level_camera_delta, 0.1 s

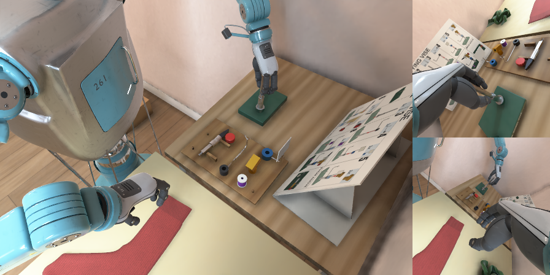R -155 531 231, 0 100 0, 65 0 76, 41, tips 15 19 124, 24 74 126, 6 75 125. L 130 608 645, 0 100 1, -39 -1 92, 18, tips 15 -30 125, 24 -64 125, 6 -64 126. Base. Camera 1507, -5 79 60, 100 7 0

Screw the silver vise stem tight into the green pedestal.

R500500500500500500501t500500500i500500500m500500500 L500500499499466500499t500500500i500501500m500500499 B500500500
